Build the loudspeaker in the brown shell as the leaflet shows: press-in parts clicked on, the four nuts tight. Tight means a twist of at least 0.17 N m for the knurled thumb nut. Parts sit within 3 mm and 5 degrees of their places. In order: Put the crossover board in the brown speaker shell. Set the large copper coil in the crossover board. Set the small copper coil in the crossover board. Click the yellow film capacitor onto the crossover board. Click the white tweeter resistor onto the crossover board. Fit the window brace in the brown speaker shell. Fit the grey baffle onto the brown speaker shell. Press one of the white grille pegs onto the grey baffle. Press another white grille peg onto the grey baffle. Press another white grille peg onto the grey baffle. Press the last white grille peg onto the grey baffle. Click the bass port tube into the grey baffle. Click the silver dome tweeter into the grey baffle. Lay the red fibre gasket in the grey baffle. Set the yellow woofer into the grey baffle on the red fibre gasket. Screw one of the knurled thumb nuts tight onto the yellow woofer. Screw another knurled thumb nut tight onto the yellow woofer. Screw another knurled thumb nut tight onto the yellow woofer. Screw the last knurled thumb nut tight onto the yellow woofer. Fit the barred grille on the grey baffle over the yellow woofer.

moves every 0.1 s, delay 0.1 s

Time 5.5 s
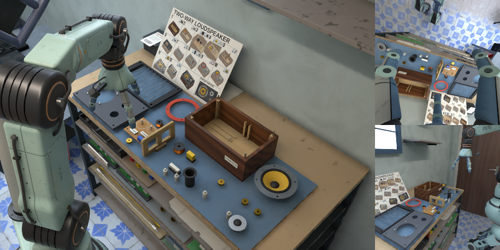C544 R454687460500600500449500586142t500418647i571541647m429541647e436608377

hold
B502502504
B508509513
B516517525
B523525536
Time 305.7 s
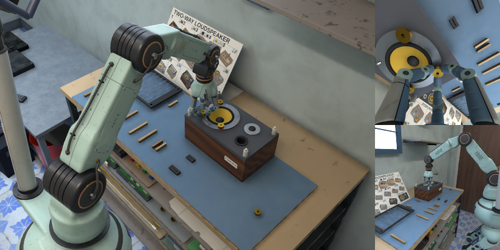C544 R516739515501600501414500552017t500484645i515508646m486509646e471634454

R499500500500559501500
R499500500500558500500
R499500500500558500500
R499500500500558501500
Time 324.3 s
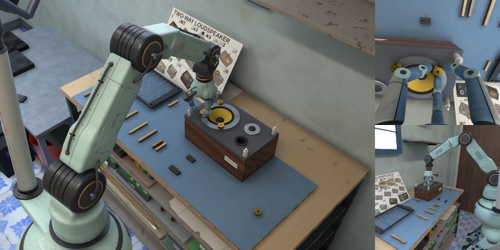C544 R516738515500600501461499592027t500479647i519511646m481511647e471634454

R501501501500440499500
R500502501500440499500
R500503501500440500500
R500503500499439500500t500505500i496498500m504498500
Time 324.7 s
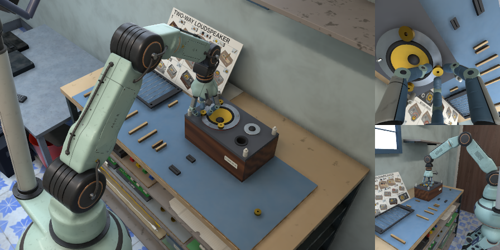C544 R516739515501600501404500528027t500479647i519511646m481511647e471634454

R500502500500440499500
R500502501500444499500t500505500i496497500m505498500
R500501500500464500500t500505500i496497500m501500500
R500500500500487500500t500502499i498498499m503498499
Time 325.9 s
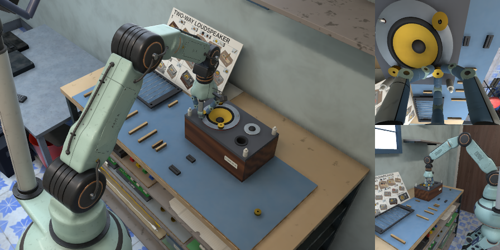C544 R517740515501600500403501475017t500484646i515508646m486509646e472634455

R500500500500560500500i487495493
R499499500500560500500
R499499500500560500500
R499500500500560500500
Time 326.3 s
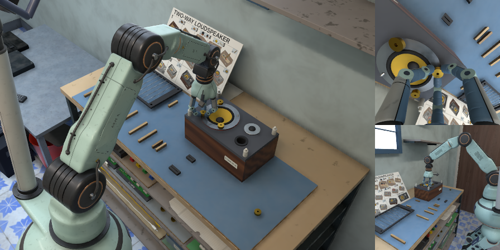C544 R516740515500600501428500569017t500485646i514508646m485509646e472634454

R499500500500561501500
R500499500500560501500
R500499500500560500500
R499499500500560500500i487496494
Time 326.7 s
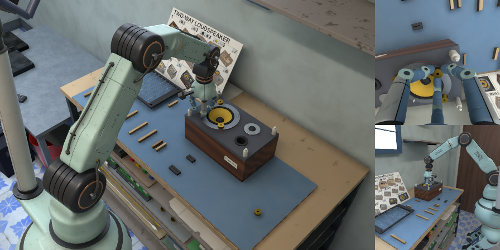C544 R516740515500600500509500600016t500485646i514508646m485508646e472634454

R499499500501561500500
R500500500501561500500
R500500500500560501500
R500499500500560501500
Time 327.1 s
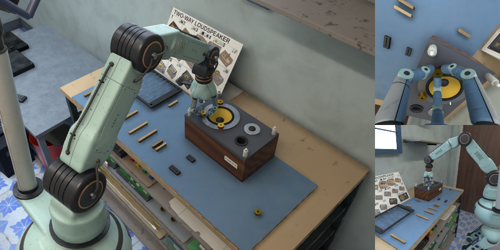C544 R516740515501600501584499555017t500485646i514508646m485508646e471634454

R500499500500560500500
R500500500500561500500
R500500500500560500500
R500499500500561500500
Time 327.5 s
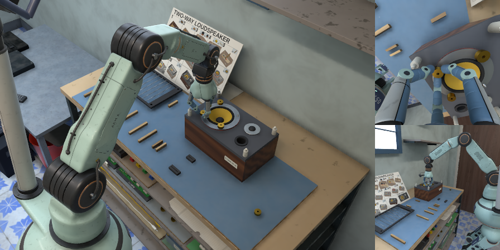C544 R516740515500600500595500469017t500485646i514508646m485509646e471634455

R500499500500560500500
R500500500501560500500i487496494m513491493
R500500500501560500500
R500499500500560500500
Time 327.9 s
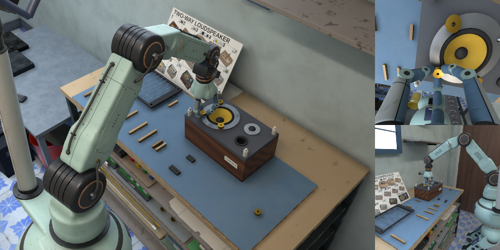C544 R516740515501600500535500406017t500485646i514508646m485509646e472635455

R500499500500557501500t500507497i490497496m510493495
R500499500500536500500t500502499i496499499m503498499
R500499500500513500500t500499500i501500500m499500500
Rt500497500i503502500m497501500
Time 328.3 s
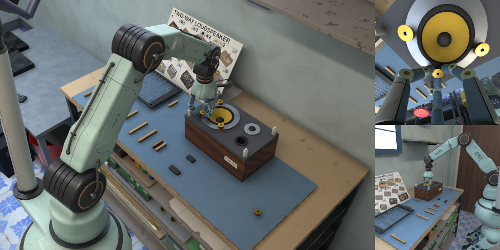C544 R516740515500600500462501408017t500484646i515509646m485509647e472635455

R500500500t500497500m497502500
hold
Rt500498500
Rt500498500i501501500
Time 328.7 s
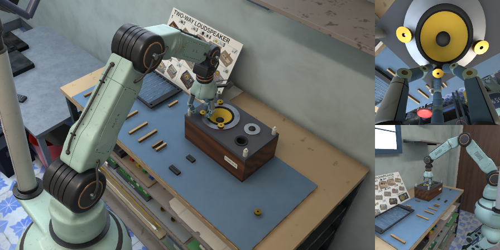C544 R516740515500600501460501408024t500481646i517510646m482511647e472635455

Rt500498500
hold
Ri501500500
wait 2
R499497500500475500500
R499494500500450500500
R499495500500441499500
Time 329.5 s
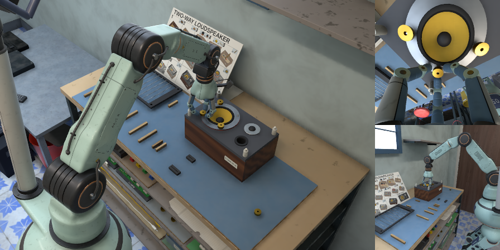C544 R516739515500600500474501404027t500479646i519511646m481511647e472634454

R500498500500440499500
R500500500500439500500
R500500500500440500500
R499500499500440500500
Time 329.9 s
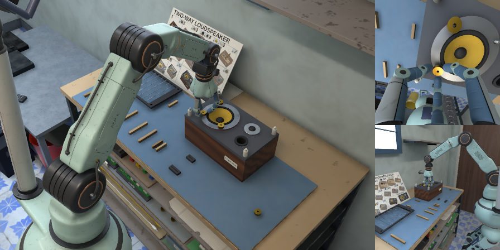C544 R516738515501600501559500419027t500479646i519511646m481511647e471634454

R499500499500439500500
R500500500500440500500
R500501500500441499500
R500501499500439499500
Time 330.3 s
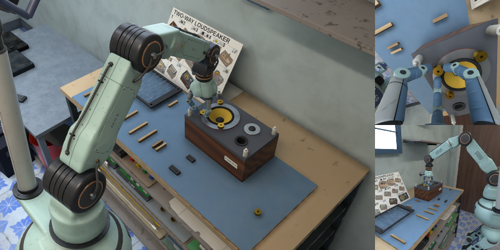C544 R516738515500600501600500495027t500479646i519511646m481511647e471634454

R500500499499440500500
R500499499499440500500
R500500500500440500500
R501500500500440500500
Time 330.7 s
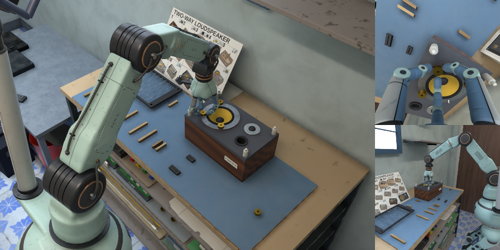C544 R516738515500600500574500567027t500479646i519511646m481511647e471634454

R501500499500440500500
R501500500500440499500
R501500500500440499500
R500500500500440500500
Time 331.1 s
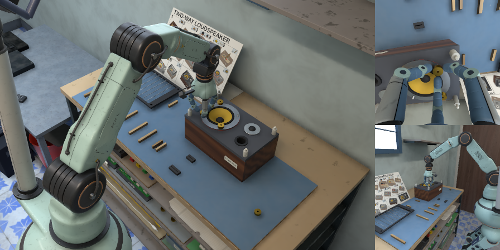C544 R516738515500600501482499598027t500479646i519511646m481511647e471634454

R500500500500440500500
R501501501500440499500
R501502501500439499500
R500503501500440500500
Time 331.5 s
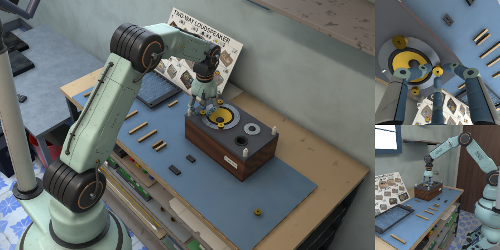C544 R516738515500600501412500548027t500479646i519511646m481511647e471634454

R500503500500440500500t500504500i496498500m505497499
R500503500500440499500
R500502500500443499500t500504500i496498500m505497500
R500501500500464500500t500504500i496498500m499500500
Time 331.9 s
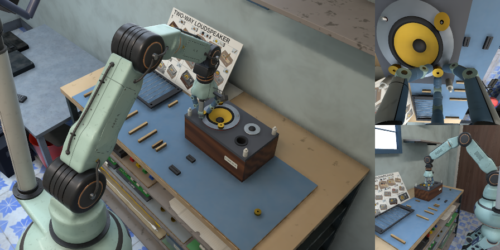C544 R517740515500600501408500461021t500481646i517510646m484509647e472634454

R500501500500487500500t500499500i498499500m500501500
Rt500503499i495496498m507497497
Rt500506497i492494495m513494494
R500500500500504500500t500505498i494496497m509496496
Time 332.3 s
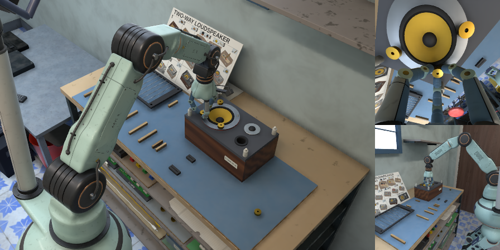C544 R516740515500600501425501434019t500482646i515509647m484509647e472635455

R500500500500524500500t500506497i492495495m510496495
R501500500500546500500t500507497i490494495m512495495
R500500499500556500500t500509496i488494494m513493494
R500499499500558500500t500510496i486493493m514492493
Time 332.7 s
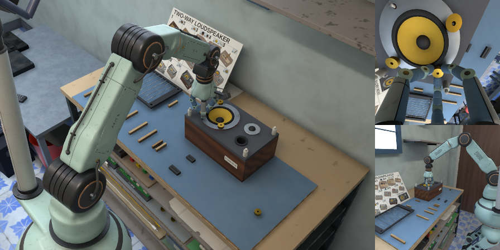C544 R516740515500600501407501464017t500484646i515508646m486509646e472635455

R500499499500559501500t500511495i485493492m515491491
R500500499500558501500t500511494i484492491m516490490
R500500499500558500500
R499499499500558500500m516491491
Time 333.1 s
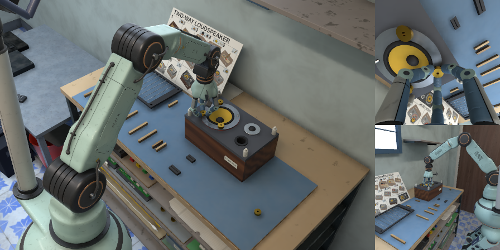C544 R516740515500600501412500548016t500484646i515508646m486508646e472634454

R499499499500558500500
R499499499500559501500
R499499499500559501500
R499499500500559500500
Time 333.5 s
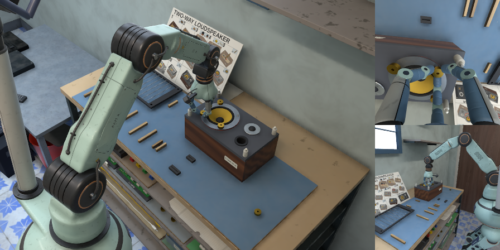C544 R516740515500600501479500598016t500484645i514508646m486508646e472634454

R498499500500558500500
R499499500500558500500
R499499500500558501500
R499499501501559501500
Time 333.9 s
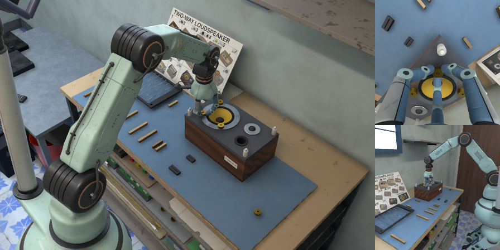C544 R516740515501600500552499585016t500484645i514508646m486508646e471634454

R499499501501558500500
R499499501500558500500
R499499501500558500500i483493491
R500499501500556500500
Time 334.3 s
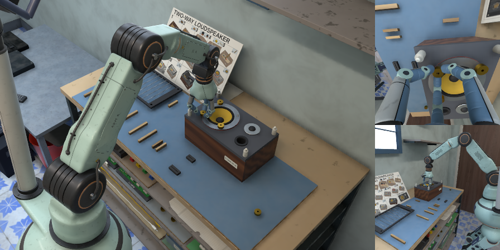C544 R516740515500600500600499504016t500484645i515508646m486508646e471634454

R500499501500551500500
R500499501501545500500t500508496i485494492m513491492
R500499501501541500500t500506498i487497494m510491494
R500499500500540501500m509489494
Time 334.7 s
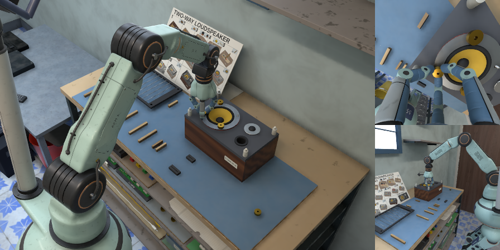C544 R516740515501600500575500434016t500485645i515506646m487511646e471634455

R500499500500540501500t500506497i485500493m509487493
R500499500500540500500t500508496i482500492m510485492
R500499500500541500500t500509496i481500492m511483491
R500499500500541500500t500510495i480501491m512482490
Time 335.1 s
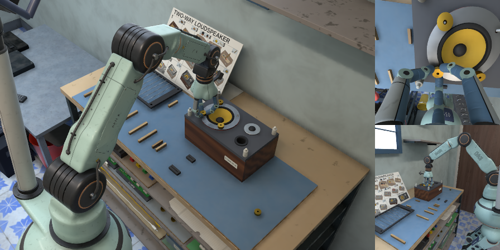C544 R516740515500600501526500403016t500485645i516504646m488512646e472635455

R500499500500541500500i479502491
R500499500500538500500i479504491m510480490
R500499500500524500500
R499499500500509500500m509477490
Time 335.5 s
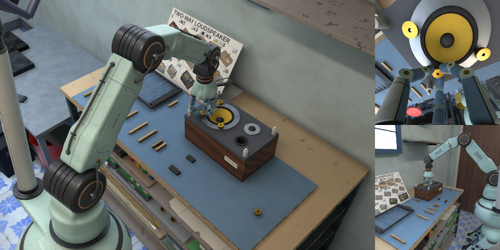C544 R517740515500600501468501405016t500485645i516503645m489513646e472635455

hold
Rt501511495i483498492m508478490
Rt500509497i489497495m509486493
Rt500503499i496499498m502495498
Rt500499500i501500500m499500500
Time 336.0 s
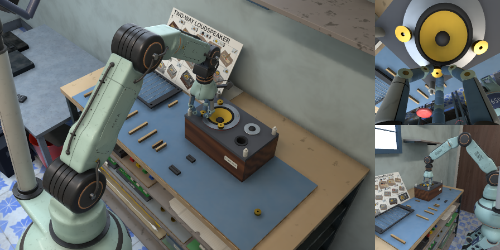C544 R516740515500600500461501408017t500483646i512510646m490512646e472635455

Rt500497500i502502500m497501500
Rt500496500i502502500m496501500
hold
Rt500499500
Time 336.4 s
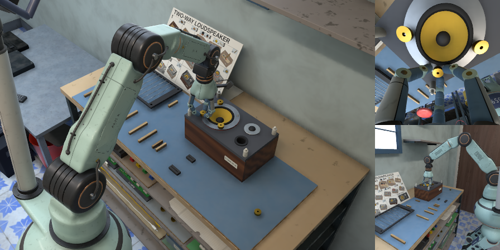C544 R516740515500600501461501408024t500479646i516512646m487514646e472635455

hold
R500498500i501500500m497500500
R500486500t500499500i502500500m496498500
R501474498500498500500t500495500i506501500m493499500
R505476490500488500500
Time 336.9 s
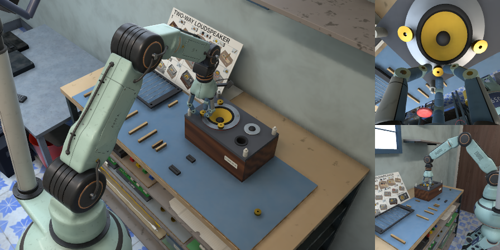C544 R516737515500600501461501408026t500479646i517512646m484514646e471634454

R510485481500477500500
R513494475500469500500
R514498472500465500500
R515501471499463500500
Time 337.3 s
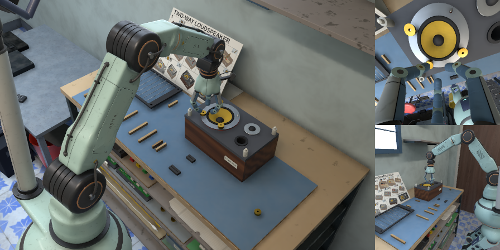C544 R520730508500600501489501401035t500474646i522513646m478513646e470629448

R515501471499463499500
R515501471500463499500
R514500471500462500500
R514500471500462500500
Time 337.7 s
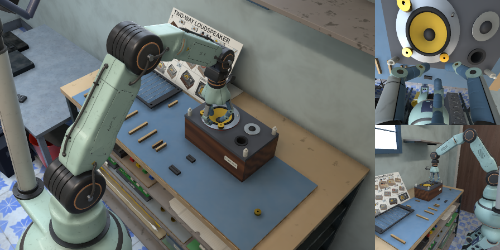C544 R526731496501600501543500410035t500474646i522513646m478514646e472627442

R515501471500463500500
R515501470499463500500
R515501471499463499500
R515500471500463499500
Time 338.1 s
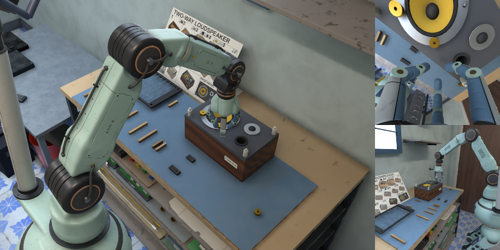C544 R532731483500600501584500446035t500474646i522513646m478514646e473625437

R515500471500463500500
R515501471499463500500
R515501471499462500500
R514501471500462499500
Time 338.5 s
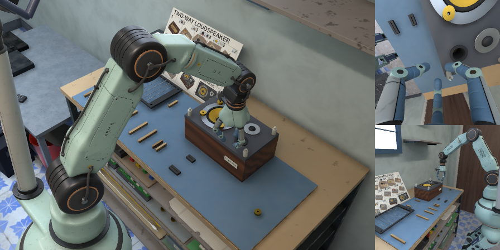C544 R539731470500600501600500499035t500474646i522513646m478514646e475624432

R514501471500463499500
R514501471499463500500
R515501472499463500500
R515501471500462500500
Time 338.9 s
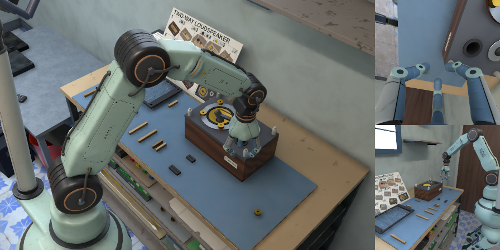C544 R545731458500600501586499552035t500474646i522513646m478514646e478624428

R515501471500463499500
R515501471499463499500
R514502471499463499500
R514504472500464500500
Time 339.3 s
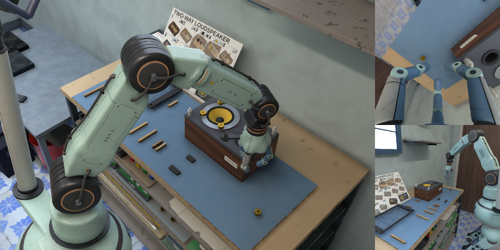C544 R552732445500600501545499589035t500474646i522513646m478514646e481625424

R514508474500466500500
R512514477499470499500
R509520481499475499500
R506529486500482500500
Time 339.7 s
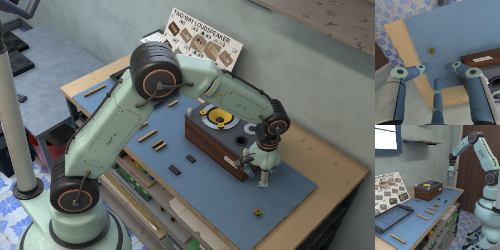C544 R558735434500600501497499600035t500474646i522513646m478514646e486627420

R504537491500489500500
R502542496499495500500
R500544499
R499544500500500499500
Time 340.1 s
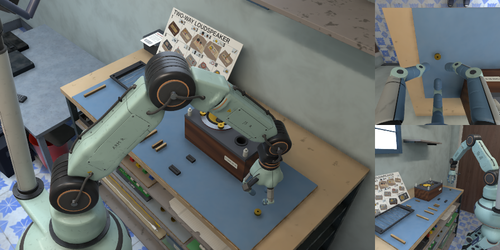C544 R560750429500600500478499597035t500474646i522513646m478514646e494633420

R499538500
R499525500
R499512500
R500504500
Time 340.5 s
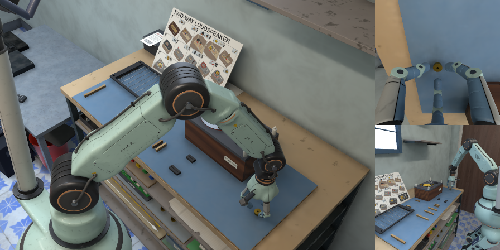C544 R560766429500600500478500597035t500474646i522513646m478514646e500641421

hold
hold
R501504501
R502508501499500501500
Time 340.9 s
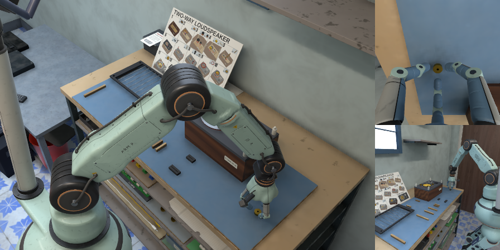C544 R560767430501600501478500597035t500474646i522513646m478514646e501642421

R501510501
R501510501
R500508500
R500505500
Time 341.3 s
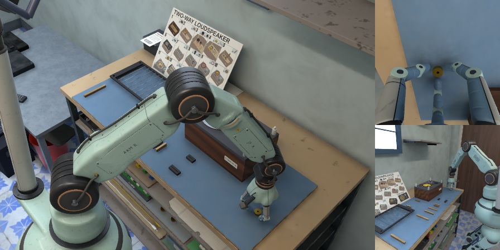C544 R560772430500600500478500597035t500474646i522513646m478514646e503645422

hold
hold
Rt500504500i497498500m503497500
hold
Rt500504500i497498500
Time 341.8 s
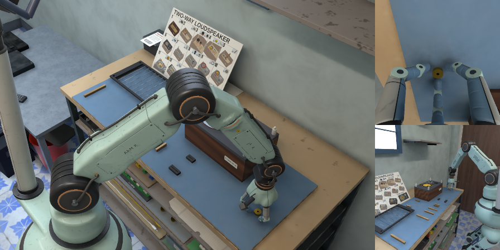C544 R560772430500600500478500597034t500475646i521513646m479513646e504645422

Rt500504500i497498500m503498500
Rt500504500i497498500m503498500
Rt500504500i497498500m503498500
Rt500504500i497498500m504498500
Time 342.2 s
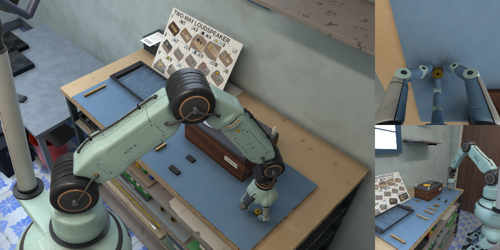C544 R560772430500600500478500597024t500480646i518510646m482510646e504645422

Rt500504500i496498500
Rt500500501i499499500m500501500
Rt500503498i496497497m505497497
Rt500508496i491494495m510494495
